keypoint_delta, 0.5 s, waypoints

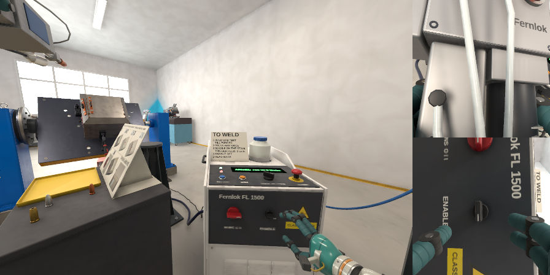R 271 363 415, -29 12 95, -4 -99 12, 65, tips 0 -43 146, 12 38 147, -12 41 147. L -305 -134 173, 2 82 57, 86 -31 41, 71, tips 0 51 144, 12 -39 146, -12 -36 145. Base. Head -20 8. Camera 945, 0 14 99, 100 0 0

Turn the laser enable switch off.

R490509533498471504501533497t500517500i500486500m500483500 L502493498485506492510495503t500472497i500523496m500521497 B500500500
